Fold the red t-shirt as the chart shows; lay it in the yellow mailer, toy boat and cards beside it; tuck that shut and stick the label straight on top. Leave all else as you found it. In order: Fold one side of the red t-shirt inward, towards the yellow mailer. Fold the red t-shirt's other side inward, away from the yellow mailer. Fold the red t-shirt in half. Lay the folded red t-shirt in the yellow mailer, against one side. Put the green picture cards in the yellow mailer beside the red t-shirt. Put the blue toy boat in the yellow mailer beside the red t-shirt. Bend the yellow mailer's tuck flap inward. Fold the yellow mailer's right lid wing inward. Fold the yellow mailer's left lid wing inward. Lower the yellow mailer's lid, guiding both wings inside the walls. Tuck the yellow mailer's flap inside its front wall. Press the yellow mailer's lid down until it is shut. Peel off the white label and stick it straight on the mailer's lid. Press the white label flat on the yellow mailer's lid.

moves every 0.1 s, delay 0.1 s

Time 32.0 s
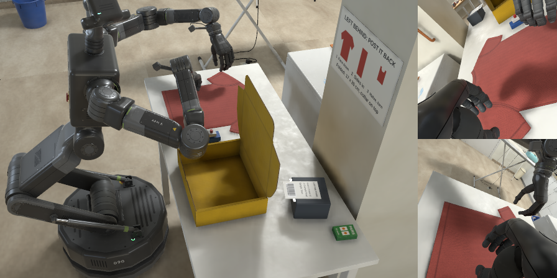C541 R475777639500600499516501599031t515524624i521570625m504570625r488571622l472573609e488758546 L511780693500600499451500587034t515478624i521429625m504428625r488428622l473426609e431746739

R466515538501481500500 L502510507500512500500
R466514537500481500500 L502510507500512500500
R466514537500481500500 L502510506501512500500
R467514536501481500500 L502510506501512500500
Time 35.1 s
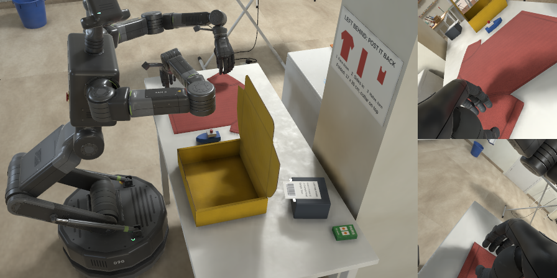C541 R454787663500600500475500597032t515524624i521570625m504570625r488571622l472573609e493734569 L513787697500600499475501597034t515478624i521429625m504428625r488428622l473426609e435749735

R498516502 L499515501
R498514502 L499514501
R498509501 L499509500
R499503500
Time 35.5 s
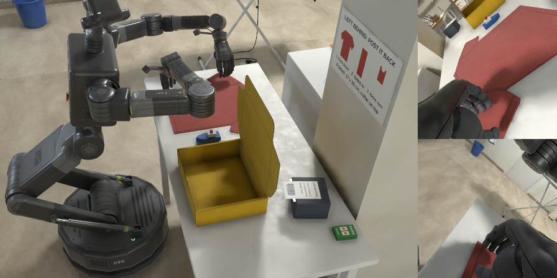C541 R454792664500600500475500597032t515524624i521570625m504570625r488571622l472573609e493738570 L513793698500600500475500597034t515478624i521429625m504428625r488428622l473426609e435752735

hold
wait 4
L499499498
hold
hold
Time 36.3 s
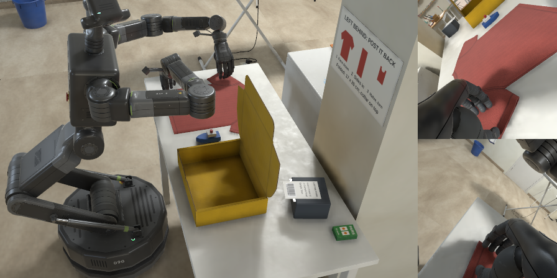C541 R454793664500600500475500597032t515524624i521570625m504570625r488571622l472573609e493738570 L513793698501600500475500597034t515478624i521429625m504428625r488428622l473426609e435752735

L499498499
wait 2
L499499499
R499501499 L499500499
R499502499 L499502499
R499502499 L500502499
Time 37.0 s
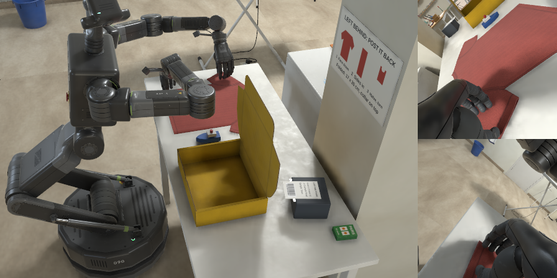C541 R454794664500600500475500597032t515524624i521570625m504570625r488571622l472573609e493738570 L513794698500600500475500597034t515478624i521429625m504428625r488428622l473426609e434752735

R500502499 L500502499
R499502499 L499502498
R499502499 L499502498
R499502499 L499501499
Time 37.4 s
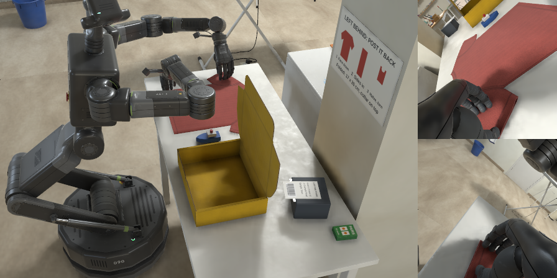C541 R453795664500600500475500597031t515524624i521570625m504570625r488571622l472573609e493739570 L513795698501600500475500597035t515478624i521429625m504428625r488428622l473426609e434753735

R500502499 L499502499
Lt501500500
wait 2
R500502498t500504500i500496500m500496500r500495500l500495500 L500502499t501495500i500505500m500504500r500505500l500505500
R500502497 L500502498
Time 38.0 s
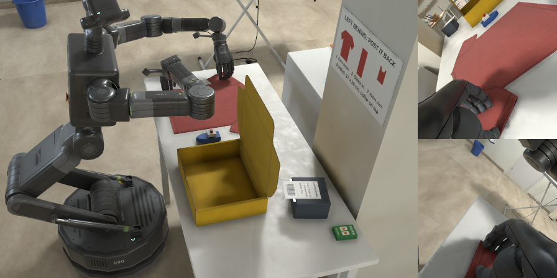C541 R454795664500600500475500597031t515524624i521569625m504569625r488570622l472572609e493739570 L513795698501600500474500597034t515478624i521429625m504429625r488429622l473427609e434753735

R500502496i500496500r500495500l500495500 L500502497m500504500r500505500
R500501496t500504500i500496500m500496500r500495500l500495500 L500501496t500495500i500505500m500504500r500505500l500505500
R501501496i500496500m500496500r500495500l500495500 L500501496i500505500m500504500r500505500l500505500
R501501496t501503500i500496500r500495500l500495500 L500501496t500495500i500505500m500504500r500505500l500505500
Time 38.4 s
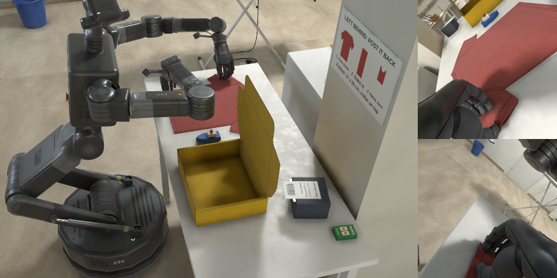C541 R454795663500600500475500597021t515528624i521564625m504564625r488563622l472565609e493739569 L513795697501600500475500597023t515473624i521435625m504435625r488435622l472433609e435753735

R500502496t500504500i500496500m500496500r500494500l500495500 L500502496t500495500i500505500m500504500r500505500l500506500
R500501496i500496500m500496500r500495500l500495500 L500501496t500495500i500505500m500504500r500505500l500506500
R500501496t500503500i500496500r500494500l501494500 L500501496t500495500i500505500m500504500r500505500l500506500
R500502496t500503500i500496500m500496500r500494500l501494500 L500502496t500495500i500506500m500504500r500505500l500506500
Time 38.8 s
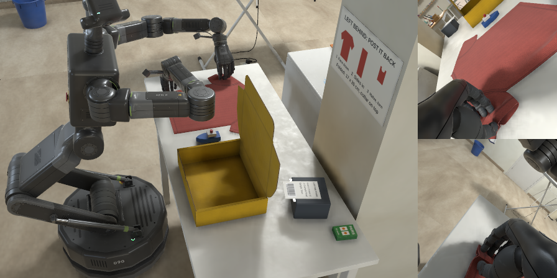C541 R454795662500600500475500597012t515532624i521559625m504560625r488557622l472559609e493739568 L513795696501600500475500597013t515468625i521441626m504439625r488442622l472440609e435753734

R500502496t500503500i500496500m500496500r500494500l500494500 L500502496t500495500i500506500m500504500r500505500l500506500
R500501495t500503500i500495500r500494500l500495500 L500502496t500495500i500506500m500504501r500505500l500506500
Rt500503500i500495500m500496500r500494499l500495500 Lt500494499i500507499m500504500r500506500l500506500
R500502497t500503500i500495500m500496500l500496500 L499502498t500494500i500507499m500505500r500506500l501505500
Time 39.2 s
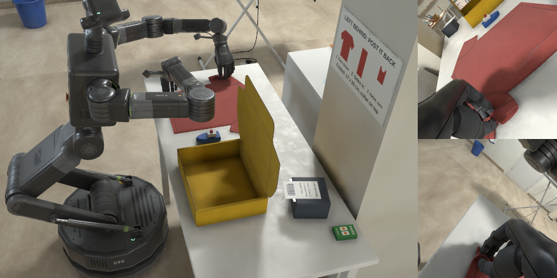C541 R454795661500600500475500597005t515536624i521554626m504556625r487549622l472552609e493739567 L514795695501600500474500597002t515463625i521447626m504444626r488448622l472448610e436753734

R500502498t500503500i500494499m500496500 Lt500494500i500506499m500505500r500505500
Rt500504500i500494499m500495500r500499500 L499501499t500499500m500505500
Rt500505500i500494498m500495500 Lm500506499
Rt500502500m500495500 L499502499t501494498m500501499
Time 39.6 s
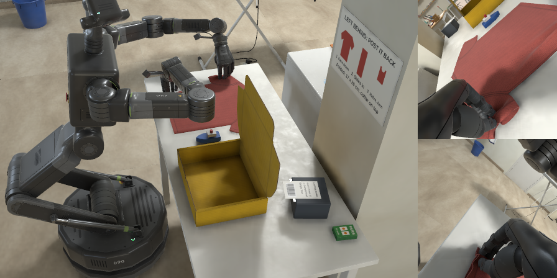C541 R454794661500600500475500597001t515536625i521551626m504552626r487547622l472549609e493739567 L514794694501600500475500597000t514463625i522450626m504449626r488452622l473451610e436753734

R500502498500500500500t500503499i500497499m500499499 Lt502479493i499510496m500504497
Rt502518494i499490496m500495497 Lt504465485i498517493m501507496
Rt504532486i498482492m501492495 Lt506457477i497522489m501510494
Rt506541479i497477489m501489494 Lm501511494
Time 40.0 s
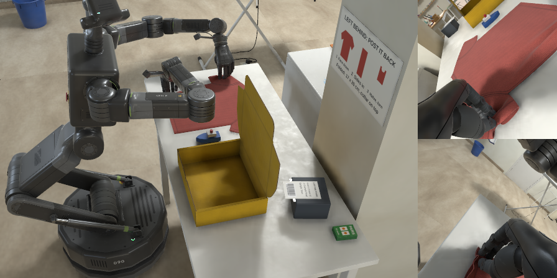C541 R454794661500600500475500597000t514537625i522551626m504551625r487547622l472549609e493739567 L514795694501600500474500597000t513461625i521449626m505449625r488453622l473451610e436753734

Li498524488
Rt506540478i498476488
Rm501488494 Li497524488
hold
R499501499 L499500499
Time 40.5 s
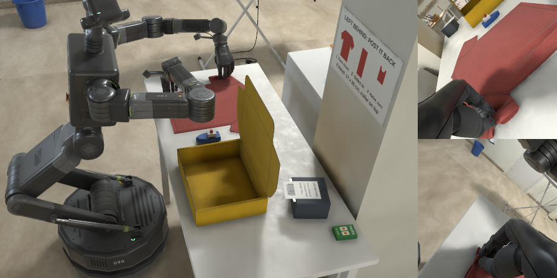C541 R454795661500600500475500597000t515537625i522551626m503550625r487547622l472549609e493739566 L514795694501600500474500597000t514460625i522449626m505448625r488453622l473451610e436753734

R499498499 L500495498500501501500
R499495499 L500490497
R499493498 L500485496
R499491498 L500483495
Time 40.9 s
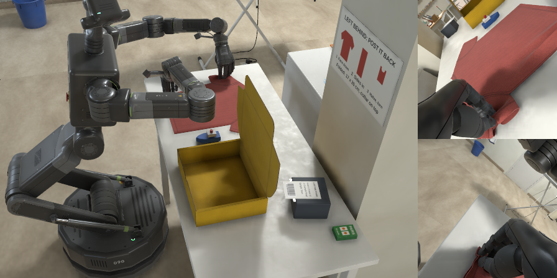C541 R455794661500600500475500597000t515538625i522551626m503549625r487547622l472549609e493738566 L514793694500600500475500597000t514460625i522449626m505448625r488453622l473451610e437752733

R499491497501499501500 L500484494
R500492497502499501500 L501485492
R501493496503500501500 L502487491
R500494496504500501500 L502487490
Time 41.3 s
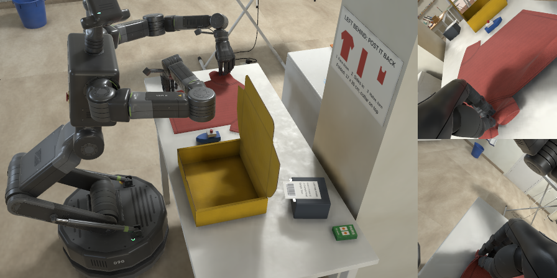C541 R455791661499600501474499597000t515538625i522551626m503548625r487547622l472549609e493738565 L514787692500600500475500597000t514460625i522449626m505448625r488453622l473451610e438750733

R500494496504500501500 L502487490
R500494496503500501500 L502487490
R500493496503500501500 L502487490
R499494497503500501500 L501489491
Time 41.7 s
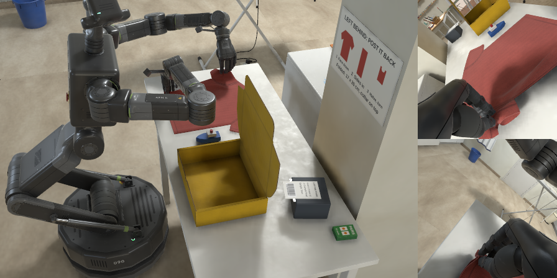C541 R455789659498600506474493596000t515538625i522551626m503548625r487547622l472549609e493738561 L515782688500600500475500597000t514460625i522449626m505448625r488453622l473451610e440748731

R499496498 L500492494
hold
hold
L500499499
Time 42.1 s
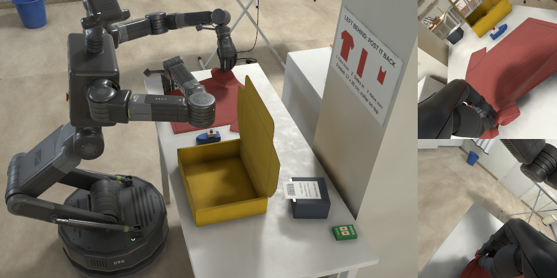C541 R455787659497600509474491596000t515538625i522551626m503548625r487547622l472549609e493739559 L516780687500600500475500597000t514460625i522449626m505448625r488453622l473451610e441747731

hold
hold
R500499498 L499499498
R500498496502500500500 L501496492501500501500
R501497494503500500500 L503493486502500501500
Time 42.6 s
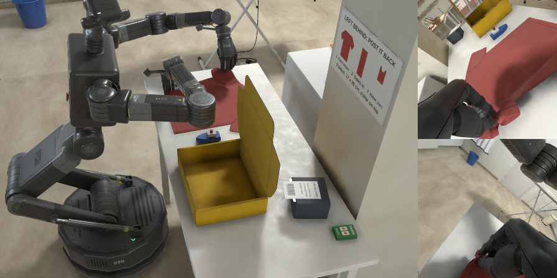C541 R455787659497600509475491596000t515538625i522551626m503548625r487547622l472549609e493739559 L516780686500600500475500597000t514460625i522449626m505448625r488453622l473451610e441747730

R501496492504500501500 L504490482503500501500
R501496491505500501500 L503491481504500500500
R501496492505500501500 L503491481504500500500e510490490
R501497492505501501500 L504491481503499501500e511490489
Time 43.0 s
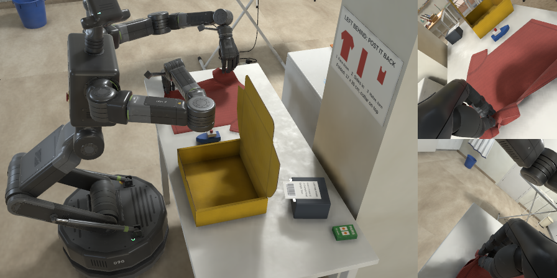C541 R456786656496599515475485596000t515538625i522551626m503548625r487547622l472549609e492740553 L518777680499600504475495597000t514460625i522449626m505448625r488453622l473451610e445744726

R501498492504501501500 L504493481503499501500e511491488
R501499491505500501500 L504496480504500501500
R502499492505500501500 L504499480505500501500
R501500491505500501500 L504502480506500501500
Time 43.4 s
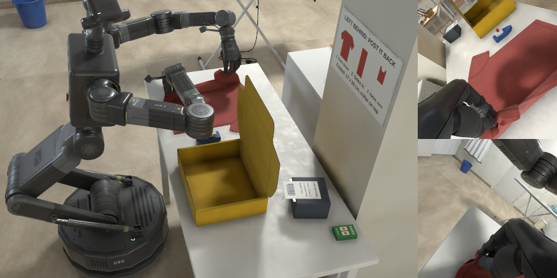C541 R457786654495598521475479594000t515538625i522551626m503548625r487547622l472549609e491743546 L519775673497600509475490596000t514460625i522449626m505448625r488453622l473451610e450741721

R501501492505500501500 L504504481506500501500
R501502492505500501500 L504506482506500501500
R501503492505500502500 L504507482505500501500
R501503492505500502500 L504508482505500501500
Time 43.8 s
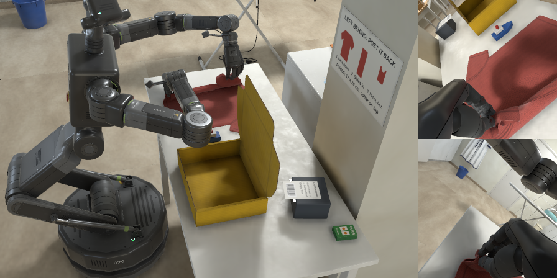C541 R457786651493596527476472593000t515538624i522551626m503548625r487547622l472549609e489746540 L521777665495598517475482595000t514460625i522449626m505448625r488453622l473451610e454740715

R501503492505500502500 L504509483506500501500
R501504492505500501500 L503510484506500501500
R501505493506500501500 L503511485506500501500
R500505493506500501500 L502513486506500502500
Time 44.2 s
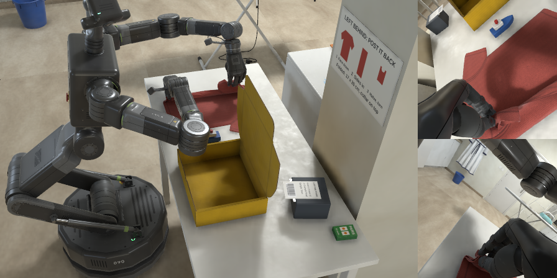C541 R458788648491594534477465591000t515538624i522551626m503548625r487547622l472549609e486750533 L523781659494597525476474594000t514460625i522449626m505448625r488453622l473451610e458740708

R500505494506500502500 L502513487506500502500
R501506494506500502500 L502514488505500501500
R501506494505500502500 L502515488505500501500
R500505495505500501500e494502489 L502514489505500501500
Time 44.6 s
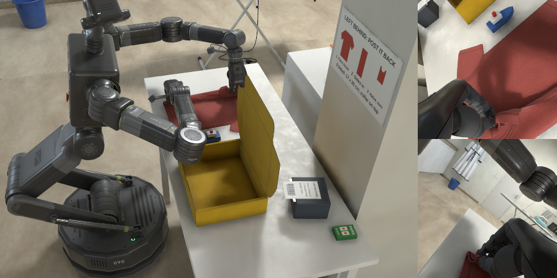C541 R459790646489591541477457588000t515538624i522551626m503548625r487547622l472549609e483752529 L524786655491594532476467591000t514460625i522449626m505448625r488453622l473451610e460740702

R500503497 L501508493
R499501499
hold
hold
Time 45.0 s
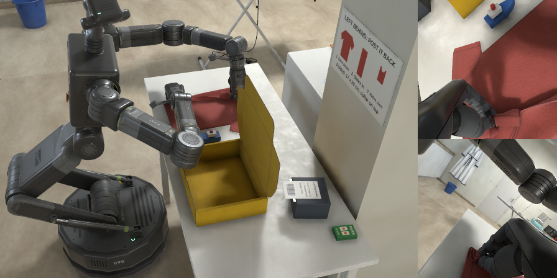C541 R459792644489588545478453586000t515538624i522551626m503548625r487547622l472549609e482753526 L525790652490593536477463590000t514459625i522449626m505448626r488453622l473451610e462741697

hold
hold
R498499502 L498499501
R497499502
hold
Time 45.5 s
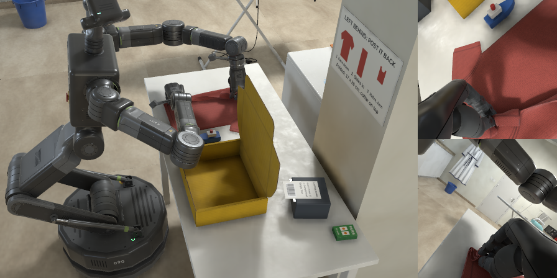C541 R459792644489588545478453586000t515538624i522551626m503548625r487547622l472549609e482753526 L525790652490593536477463590000t514459625i522449626m505448626r488453622l473451610e462741698

L499499501
hold
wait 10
R498499504 L499500499501500500500
R498499506 L500502497
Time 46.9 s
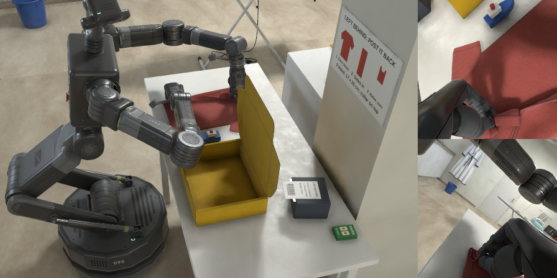C541 R459792645489588545478453586000t515538624i522551626m503548625r487547622l472549609e482753527 L525790652490593536477463590000t514459625i522449626m505448626r488453622l473451610e462741698

R497498508 L500503496
R498498507501500500500 L500503497
R498498505 L500502498
hold
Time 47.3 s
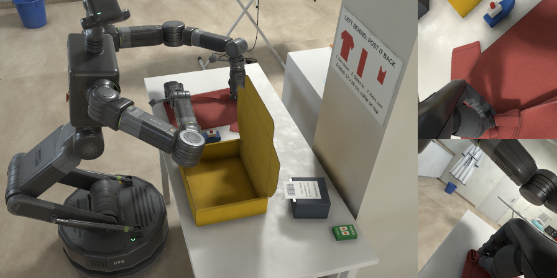C541 R458791647488588546478453585000t515538624i522551626m503548625r487547622l472549609e483754529 L525792650490593537477462590000t514459625i522449626m505448626r488453622l473451610e462742696

hold
hold
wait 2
Rt505534482i497479490m502494496r500502500l500502500 Lt506465481i497520491m500509495r500498500l499498500
R499498500t502516493i499494497m501505499r499511501l498508501 L499498500t503485492i498504497m499498498r499489501l498490501
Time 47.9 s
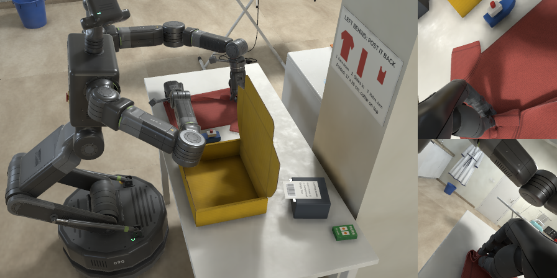C541 R458791647488588546478453585000t515538624i522551626m503548625r487547622l472549609e483754529 L525792650490593537477462590000t514459625i522449626m505448626r488452622l473451609e462742696

Rt500493499i499512500m500515501r499517501l499517501 Lt501510499i499487500m499485500r499477502l498483501
R499498500499499500500t500484500i499517500m500519501r500517500l499519500 L499497499t502519500i500481500m500481500r500483500l500478500
R499498499t500481501i499519500m500518501r501510499l502515499 Lt503522500i500479499l501486499
Rt500487501i500512499m500510500r501509499 Lt501514501m500492500r501494498
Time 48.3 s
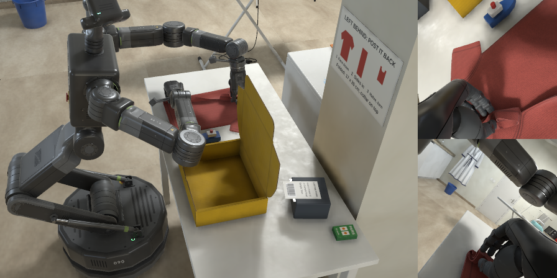C541 R458791647488588545477453585025t515527624i521567626m504567625r487565622l471569610e483753529 L525791650490593537477462590027t515474624i521433626m504431625r487433622l472429610e462742695

R498498499t500496500i500503499m500503500l501504499 L499498500t500504500i500495499l501497499
R498497500r500504500 L499497499
R499497500t500501500l500501500 Li500501500r500498500
R499498500 Ll500499500
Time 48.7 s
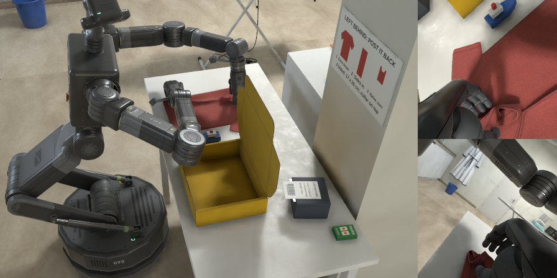C541 R458790647488588545477453585032t515523624i521570625m504570625r487570621l472572609e483753528 L525791649490593537477462590035t515478624i521428625m504428625r488428621l473427609e462741695

hold
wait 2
L498498500
R499498500499500500500 L498497500499500500500
R500492497496501499500 L499492497497500499500
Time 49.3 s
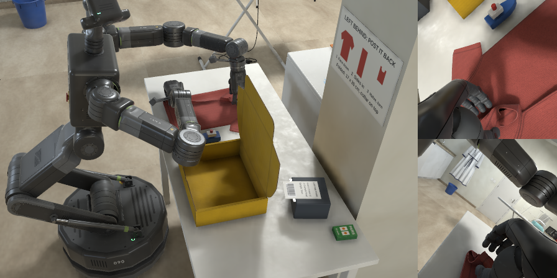C541 R458790646488588545477453585032t515524624i521570625m504570625r487570621l472573609e483753528 L525791649490593537477462590035t515478624i521428625m504428625r488428621l472426609e462741695

R501486493493501498500 L501487495496500498500e500494501
R501483490491501497500 L501483492495500498500e501492500
R502483489489500498500 L501483492494500498500
R502483490488501497500 L501483492492500498500
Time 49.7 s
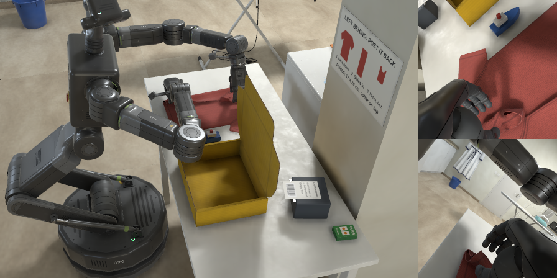C541 R459785642491593535477464591032t515524624i521570625m504570625r487570621l472573609e484745528 L526785646492595530476469592035t515478624i521428625m504428625r488428621l472426609e462739696

R502484490488501497500 L501483493490500497500
R501485489488501497500 L501483492489500497500
R502485489488501497500 L501484491489500497500
R502485488488502497500 L501483490490500498500
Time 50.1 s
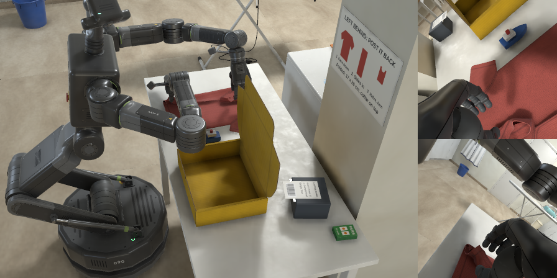C541 R461779637495598519477480595032t515524624i521570625m504570625r487570621l472573609e485736529 L527779642496599517475483595035t515478624i521428625m504428625r488428621l472426609e462740698

R502486489489502497500 L501484491491500498500
R501490493492501498500 L500489494494500498500
hold
R499499500
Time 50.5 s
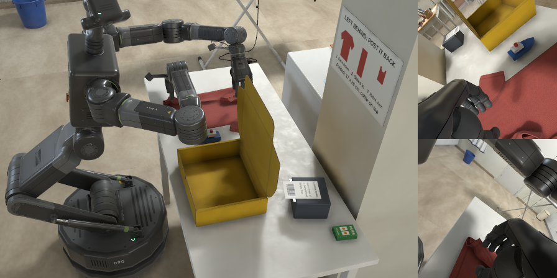C541 R462775634498600508479492597032t515524624i521570625m504570625r487570621l472573609e486730531 L528775639498600508475492596035t515478624i521428625m504428625r488428621l472426609e461740699

hold
hold
R497502512495499499500e508492521 L495503510494500498500
R495505524490498497500e514484545 L491506519487500497500
R493507533486498496500 L488510527483500496500
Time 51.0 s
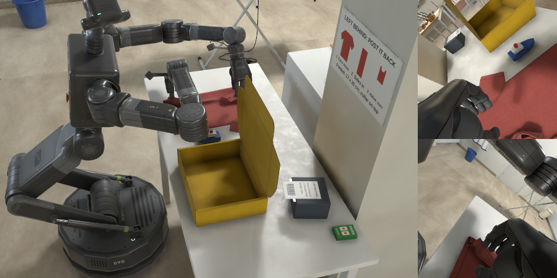C541 R461777637499600502477498597032t515524624i521570625m504570625r487570621l472573609e489727539 L527777642500600501475499597035t515478624i521428625m504428625r488428621l472426609e459744705

R493507533486498496500 L488509527483500496500
R494507527486498496500 L489509522484500496500
R495507522487498496500 L491508518484500496500
R495510520488499496500 L492511517486500496500
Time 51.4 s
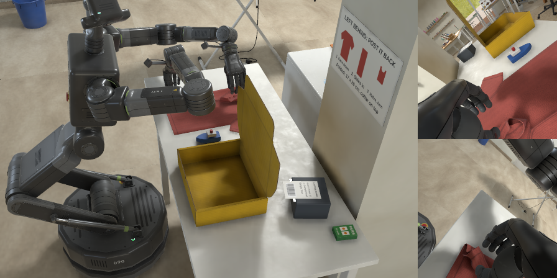C541 R459780648504598483475518595032t515524624i521570625m504570625r487570621l472573609e492722561 L523780651506597478475523594035t515478624i521428625m504428625r488428621l472426609e450756718

R494512519489500497500 L493514518488500497500e482522515
R495515516490500497500 L495516516489500497500e484520511
R496515511492500498500 L497516512489500497500
R498514503495500498500 L498515504492500498500
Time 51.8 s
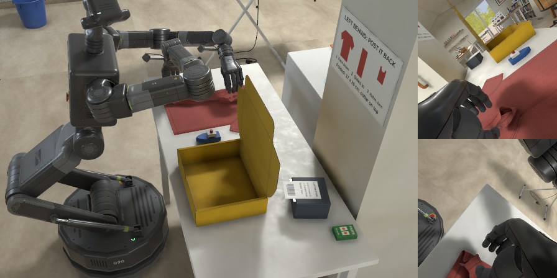C541 R458785654508595469476532592032t515524624i521570625m504570625r487570621l472573609e491721576 L521787657510592462477539589035t515478624i521428625m504428625r488428621l472426609e443764722

R500512496 L499513497
R501508490 L501508491
R503505487e502501488 L502505489500500500500
R503502485e502499485 L502501488
